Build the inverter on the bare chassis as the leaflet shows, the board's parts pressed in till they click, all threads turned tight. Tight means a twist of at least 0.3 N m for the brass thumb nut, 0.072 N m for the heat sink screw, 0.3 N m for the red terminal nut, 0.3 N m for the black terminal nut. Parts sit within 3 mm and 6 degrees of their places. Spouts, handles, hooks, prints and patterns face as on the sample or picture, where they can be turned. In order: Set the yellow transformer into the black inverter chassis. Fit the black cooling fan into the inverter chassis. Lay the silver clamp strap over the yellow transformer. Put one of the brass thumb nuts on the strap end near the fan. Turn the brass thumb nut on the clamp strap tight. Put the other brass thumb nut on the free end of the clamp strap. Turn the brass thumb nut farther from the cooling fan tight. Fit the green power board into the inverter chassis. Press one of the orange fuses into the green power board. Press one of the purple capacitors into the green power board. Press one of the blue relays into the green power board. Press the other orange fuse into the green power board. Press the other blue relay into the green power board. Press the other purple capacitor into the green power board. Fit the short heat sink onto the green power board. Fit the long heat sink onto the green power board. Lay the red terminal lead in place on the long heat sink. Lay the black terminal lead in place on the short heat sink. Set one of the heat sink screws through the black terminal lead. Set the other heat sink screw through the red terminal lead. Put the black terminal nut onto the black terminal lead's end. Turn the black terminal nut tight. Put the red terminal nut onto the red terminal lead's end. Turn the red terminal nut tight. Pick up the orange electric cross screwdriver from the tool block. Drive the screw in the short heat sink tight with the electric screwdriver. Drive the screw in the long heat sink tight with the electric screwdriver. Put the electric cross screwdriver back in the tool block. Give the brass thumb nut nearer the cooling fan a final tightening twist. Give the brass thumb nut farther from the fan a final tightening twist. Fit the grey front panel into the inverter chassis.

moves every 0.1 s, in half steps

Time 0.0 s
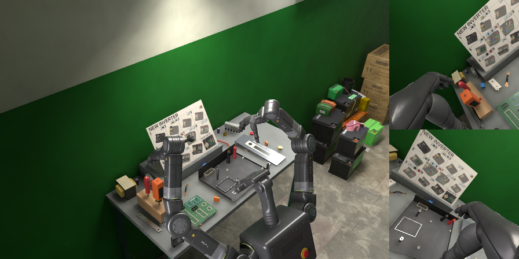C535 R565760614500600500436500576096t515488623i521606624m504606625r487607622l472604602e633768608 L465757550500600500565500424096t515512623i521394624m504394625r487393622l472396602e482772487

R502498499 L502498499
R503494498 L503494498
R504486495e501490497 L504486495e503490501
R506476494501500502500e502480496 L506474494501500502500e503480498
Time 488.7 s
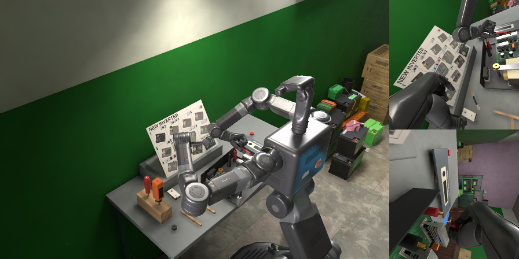C535 R567812648559567454562500579000t515541624i517552625m507544570r490540562l479539556e588738666 L490773582500600500498500400042t515492624i514415625m507456575r490460566l479461560e501735483

R503496501497504495500m500500497r500501498l500501498e496496493
R503498501498504497500e492494491
R503498501498504497500r500501498e493498493
R504498500498504497500l500500499e493496493
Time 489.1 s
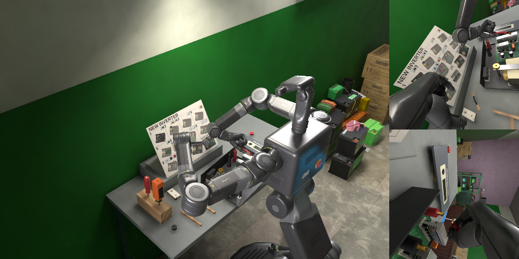C535 R567811648559564451564500577000t515541624i517551625m507544567r490541560l479540555e586737665 L490773582500600500498500400042t515492624i514415625m507456575r490460566l479461560e501735483

hold
R503498501
hold
hold
R503500501500502500500
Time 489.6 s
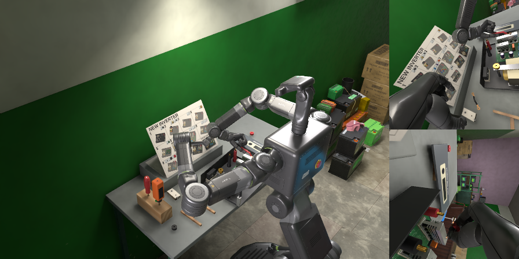C535 R567811648559563450565499576000t515541624i517551625m507544567r490541559l478540554e586737664 L490773582500600500498500400042t515492624i514415625m507456575r490460566l479461560e501736483

R504502502499504498500
R504502502500506500500
R504502502500506500500
R504502502500506500500
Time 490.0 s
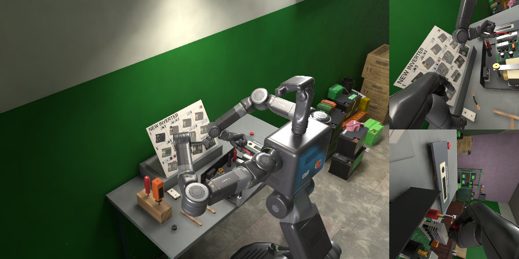C535 R567812648558563447568499573000t515541624i517551625m507544567r490541559l478540554e586738665 L490773582500600500498500400042t515492624i514415625m507456575r490460566l479461560e501736483

R504502502500504500500
R504502502500504500500
R504502502500506500500
R504502502500506500500
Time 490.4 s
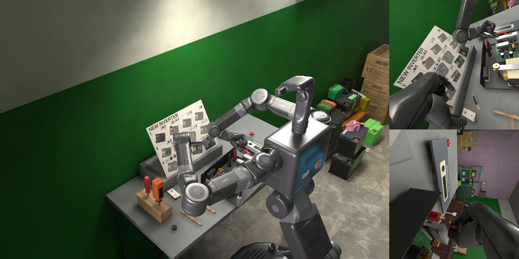C535 R567813649555562445571499570000t515541624i517551625m507544567r490541559l478540554e587739666 L490773582500600500498500400042t515492624i514415625m507456575r490460566l479461560e501736483

R504502502501506502500
hold
hold
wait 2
R501498497
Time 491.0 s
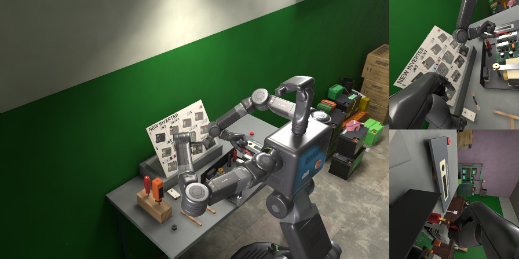C535 R567813649554563444572499569000t515541624i517552625m507544567r490541559l478540554e587739666 L490773582500600500498500400042t515492624i514415625m507456575r490460566l479461560e501736483

R498500497
hold
R502500499
hold
